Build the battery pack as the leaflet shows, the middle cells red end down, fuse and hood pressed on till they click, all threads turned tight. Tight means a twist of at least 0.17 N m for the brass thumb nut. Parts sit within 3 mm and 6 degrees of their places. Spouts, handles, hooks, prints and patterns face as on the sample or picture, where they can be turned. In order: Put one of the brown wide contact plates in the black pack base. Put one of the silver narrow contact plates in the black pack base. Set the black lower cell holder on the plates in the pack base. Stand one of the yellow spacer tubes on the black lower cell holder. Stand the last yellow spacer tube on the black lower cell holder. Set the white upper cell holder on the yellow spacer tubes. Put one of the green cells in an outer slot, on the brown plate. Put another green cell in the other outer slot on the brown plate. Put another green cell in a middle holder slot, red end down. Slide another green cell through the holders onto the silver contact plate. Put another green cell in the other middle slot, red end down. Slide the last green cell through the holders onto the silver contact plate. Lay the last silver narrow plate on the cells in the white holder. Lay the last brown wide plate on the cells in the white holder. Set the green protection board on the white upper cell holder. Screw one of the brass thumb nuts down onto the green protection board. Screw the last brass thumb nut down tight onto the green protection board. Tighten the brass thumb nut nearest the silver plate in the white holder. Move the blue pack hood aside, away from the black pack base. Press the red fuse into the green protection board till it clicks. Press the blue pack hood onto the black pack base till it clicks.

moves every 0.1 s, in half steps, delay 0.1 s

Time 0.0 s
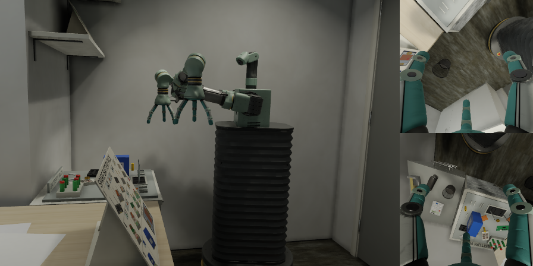C508 R448548715500600500498500400142t500418647i571541647m429541647e480498777 L493535603500600500502500600142t500582647i571459647m429459647e477502666

R503498502 L503496502
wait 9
B501500503
B504501509
B507502519
B511503529
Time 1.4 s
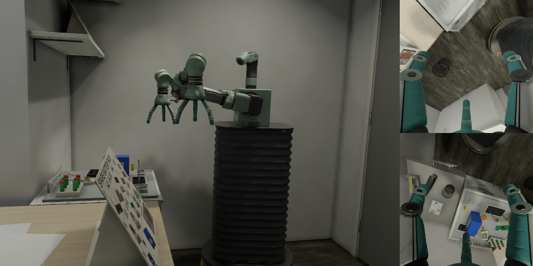C508 R447548712500600500500500400142t500418647i571541647m429541647e477498774 L495535601500600500500500600142t500582647i571459647m429459647e477502663

L498500499 B515504539
B519505548
B522506557
B525507564
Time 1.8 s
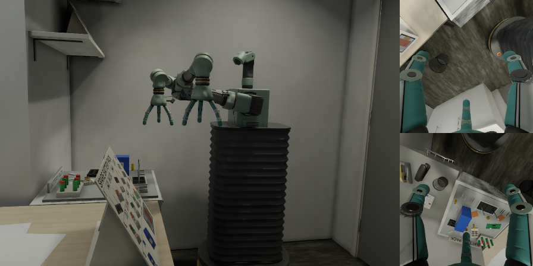C508 R443548696500600500511500401142t500418647i571541647m429541647e469498764 L502535591500600500489500599142t500582647i571459647m429459647e478502653

B528508571
B530509576
B531509581
B532510585
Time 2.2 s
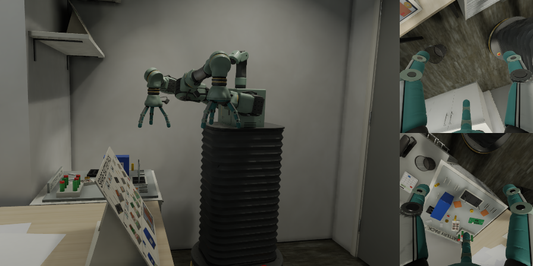C508 R441548663500600500533500406142t500418647i571541647m429541647e449498732 L522536574500600500467500594142t500582647i571459647m429459647e485502627

R503496502 B533511588
B534511589
B534510589
B534510588
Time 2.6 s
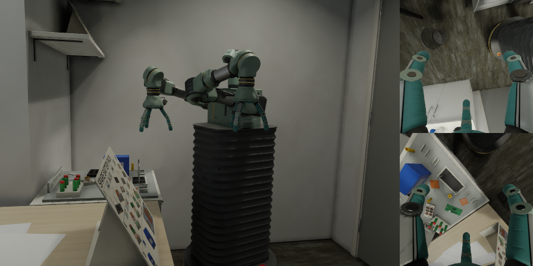C508 R446548631500600500552500415142t500418647i571541647m429541647e440498705 L545536561500600500448500585142t500582647i571459647m429459647e495502608

B533510586
B532510582
B530509578
B528508572
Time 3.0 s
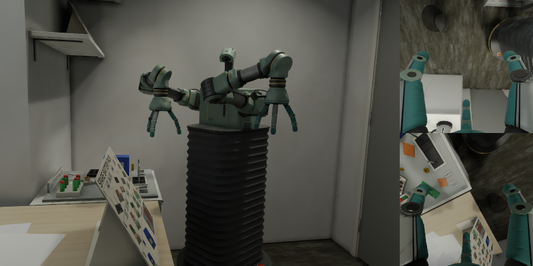C508 R461548595500600500573500431142t500418647i571541647m429541647e437498661 L574536554500600501427500569142t500582647i571459647m429459647e517502584

B525507565
B522507558
B519506550
B516504541
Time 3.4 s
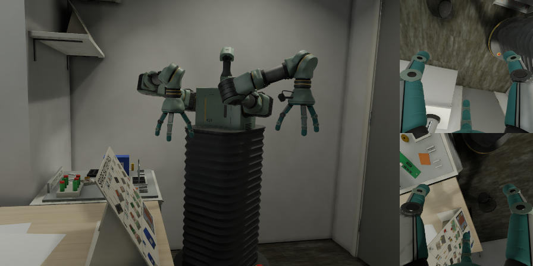C508 R476548575500600500583500445142t500418647i571541647m429541647e440498636 L594536553500600500417500555142t500582647i571459647m429459647e533502573

B512503531
B509502522
B505501512
hold
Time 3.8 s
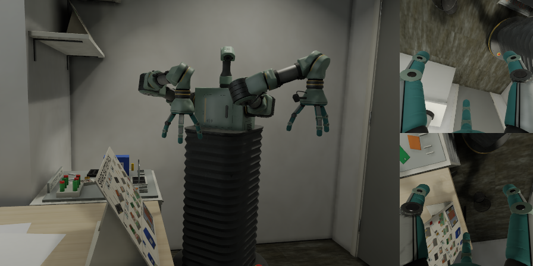C508 R482548567500600500587500450142t500418647i571541647m429541647e443498627 L602536553500600500413500550142t500582647i571459647m429459647e539502570

hold
hold
hold
hold
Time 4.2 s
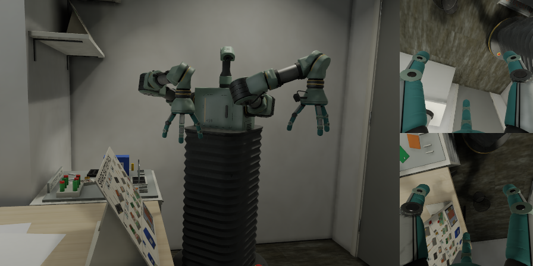C508 R482548568500600500587500450142t500418647i571541647m429541647e443498626 L602535554500600500413500550142t500582647i571459647m429459647e539502570

R485514514500486500500t500505500i496498500m504498500
R465530527500468500500t500512500i490494500m510494500
R441554546500444500500t500511500i490494500m510494500
R423572557500426500500t500509499i491495499m509495499
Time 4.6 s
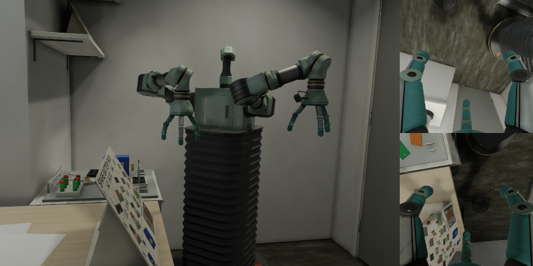C508 R480551569500600500591500458130t500427647i563537647m437537647e441499626 L602536553500600501413500550142t500582647i571459647m429459647e539502570

R411586566500412500500t500506500i491495500m509495500
R405592571500406500500t500505500i490494500m510494500
R404594573500404500500t500506500i490494500m510494500
R404594573500404500500t500507500i490494500m510494500
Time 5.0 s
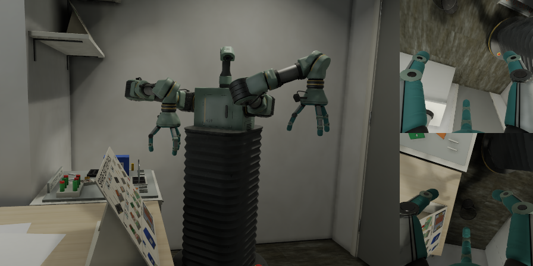C508 R466564579500600500600500504107t500435647i552530647m448530647e426505634 L602535554500600500413500550142t500582647i571459647m429459647e539502570

R404596573500402500500t500508500i490494500m510494500
R404596573500402500500t500508500i490494499m510494499
R404596573500402500500t500508500i490494495m510494495
R404594573500402500500t500508500i490494491m510494491
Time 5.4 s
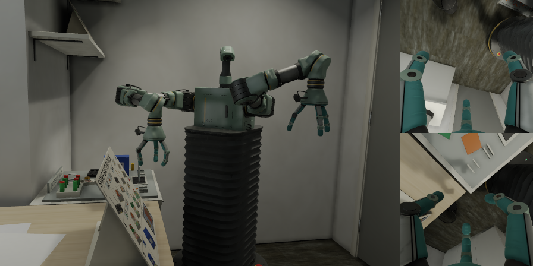C508 R449582591500600500580500559078t500446647i538522645m462522645e409514650 L602536554500600500413500550142t500582647i571459647m429459647e540502570

R404594573500402500500t500509500i495497494m505497494
R405594571500404500500t500511495i497499496m503499496
R411590566500412500500t500512491
R423582557500424500500t500510498i489494495m511494495
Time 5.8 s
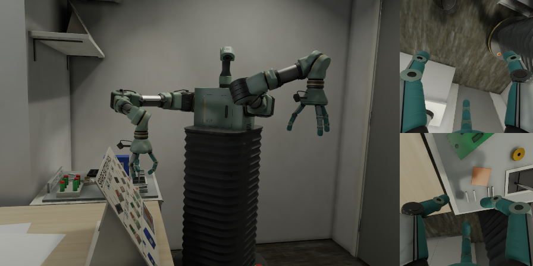C508 R436595601500600500545500589061t500458644i532518639m468518639e403518659 L602535554500600500413500550142t500582647i571459647m429459647e540502570

R442570544500442500500t500500501i500500499m500500499
R462556531500460500500t500502497i501500500m499500500
R480540517499476502500t500512494i491494496m509494496
R491526508t500501496i503501501m497501501
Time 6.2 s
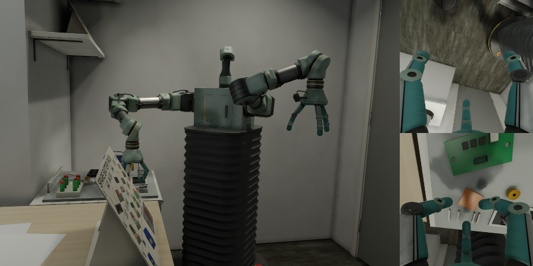C508 R426606608501600500515500599052t500464640i529517637m471517637e398523668 L602535554500600500413500550142t500582647i571459647m429459647e539502570

R498514503
hold
R502502501
Ri501501500m499501500
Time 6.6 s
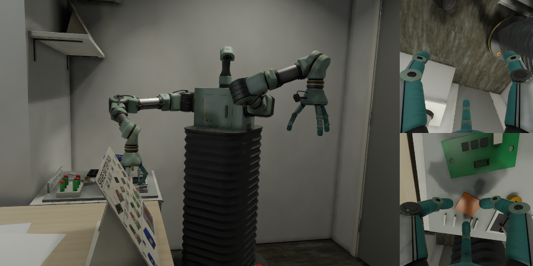C508 R425609608500600500512500599055t500464638i531517638m469517638e398525669 L602535554500600500413500550142t500582647i571459647m429459647e539502570

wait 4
R500496503
R502494504
hold
hold
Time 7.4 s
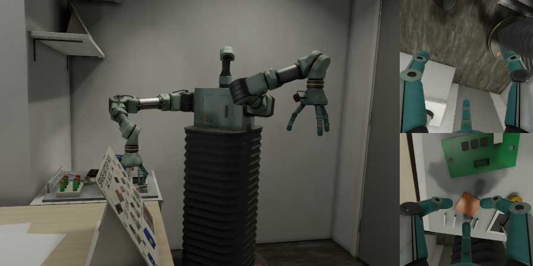C508 R426609608500600500512500599056t500464638i531518638m469518638e398525669 L602535554500600500413500550142t500582647i571459647m429459647e539502570

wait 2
R500508503502502501500
R499518504
R499524504503502500500
R499520504
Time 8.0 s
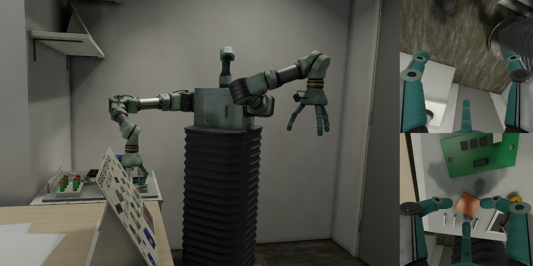C508 R426610609500600500512500599056t500464638i531518638m469518638e398526669 L602535554500600500413500550142t500582647i571459647m429459647e539502570

R500514503
R500510503
R502508501
R502506501
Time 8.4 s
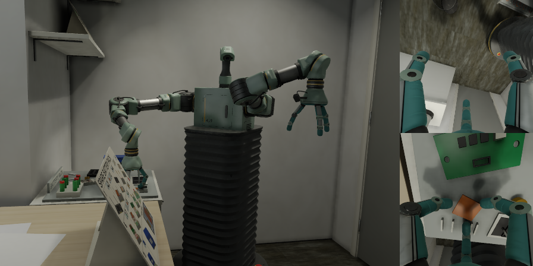C508 R425613609500600501513499599056t500464638i531518638m469518638e399528668 L602535554500600500413500550142t500582647i571459647m429459647e539502570

hold
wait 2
Rt500502499i497498496m503498496
Rt500503498i499499500m501499500
R500500503t500505498i495497499m505497499
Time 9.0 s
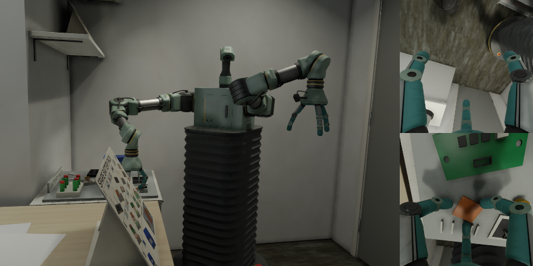C508 R425614609500600501513499599053t500465637i530517636m471517636e399528668 L602535554500600500413500550142t500582647i571459647m429459647e539502570

R500500503t500506497i492496498m508496498
R500500503t500504498i494497497m506497497
Ri495498498m505498498
R502500501i494498498m506498498
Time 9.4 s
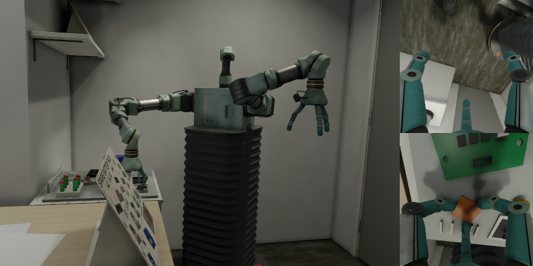C508 R426615609500600501513499599046t500471634i529515636m471515636e399528668 L602535554500600500413500550142t500582647i571459647m429459647e539502570

Rt500501500i493498497m507498497
Ri492497497m508498497
Rt500501500m508497497
Rt500501500
hold
Rm508498497
R500500500
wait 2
R500476503
R502446504499502502500
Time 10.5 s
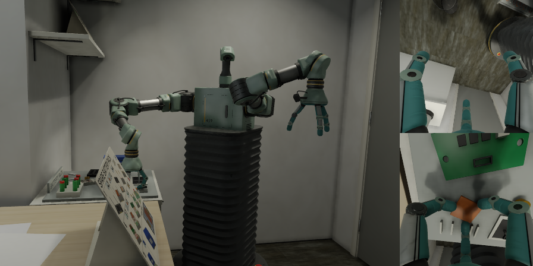C508 R426615609500600501513499599046t500472634i529514636m471514636e399529668 L602535554500600500413500550142t500582647i571459647m429459647e539502570

R502408514499512502500
R503384527498528503500
R505384551498550503500
R506398572497572508500
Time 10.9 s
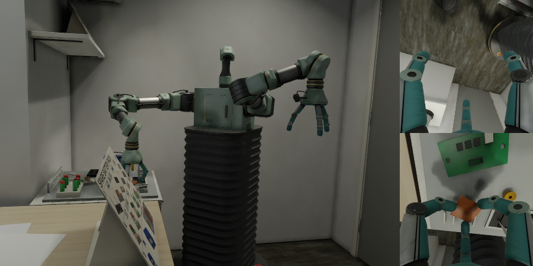C508 R426604610499600500518500598046t500471634i529514636m471514636e397522671 L602535553500600500413500550142t500582647i571459647m429459647e539502570

R509418589497592508500
R507432598494602508500
R508444603493608510500t500502499
R506450602491606508500
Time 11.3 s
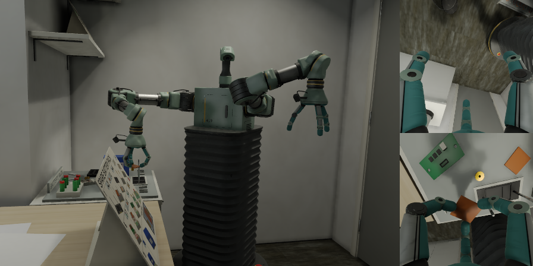C508 R427590622495600499558503582046t500471634i529514636m471514636e393516682 L602535554500600500413500550142t500582647i571459647m429459647e539502570

R508472593491598508500
R508496580491584506500
R506540559494562505500
R503576542495544504500e497546520
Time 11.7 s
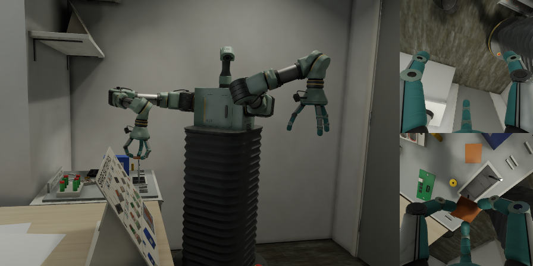C508 R427584637490599498591510539046t500472634i529514636m471514636e391516694 L602535554500600500413500550142t500582647i571459647m429459647e539502570

R502604524499524502500e500558503
R503612512e503560492
R504600505500504500500e505554486
R503580502
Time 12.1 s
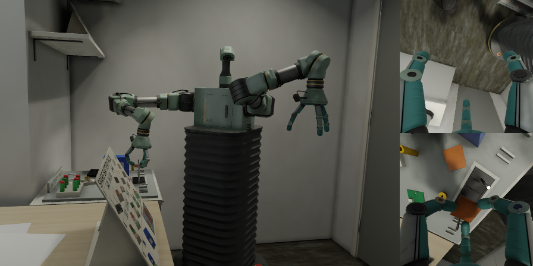C508 R428598642488599498597512521046t500472634i529514636m471514636e391524696 L602535554500600500413500550142t500582647i571459647m429459647e539502570

R502552504i491498497
R500530503
R502514501
R502506501
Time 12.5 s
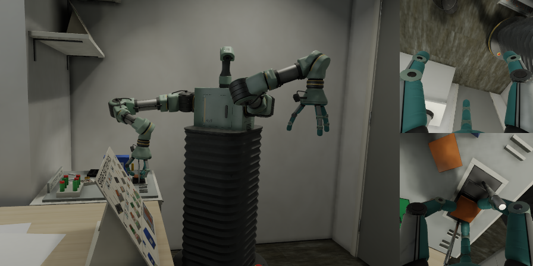C508 R428609643488599498597512520046t500472634i529514636m471514636e391530695 L602535554500600500413500550142t500582647i571459647m429459647e539502570

R502502501
hold
hold
hold
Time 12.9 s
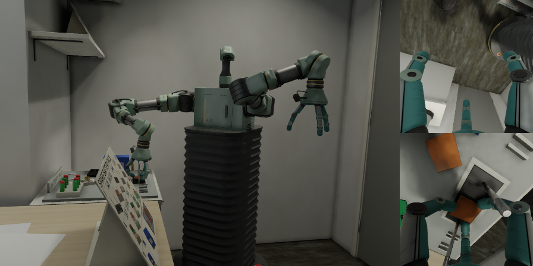C508 R428610643488599498597512520046t500472634i529514636m471514636e392531695 L602535554500600500413500550142t500582647i571459647m429459647e539502570

hold
R501502498
R501504498
R501506498
R502506501
R502504501498500499500
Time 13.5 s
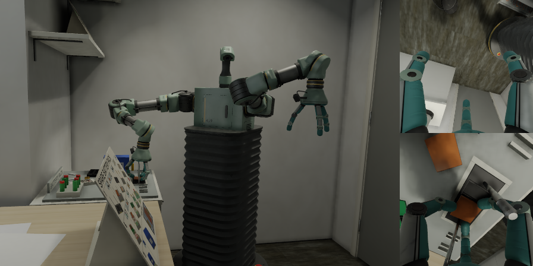C508 R428611642488599498597512520046t500472634i529514636m471514636e392531695 L602535554500600500413500550142t500582647i571459647m429459647e539502570

Ri494499498m506498498
Rt500501500i498499500m502499500
Rt500499500i501500501m499500501
Rt500498500i502501502m498501502
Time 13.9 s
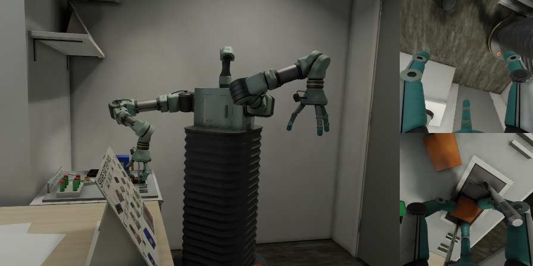C508 R428612642489599498597512520045t500472634i529514636m471514636e392532695 L602535554500600500413500550142t500582647i571459647m429459647e539502570

hold
hold
hold
Rm499501501
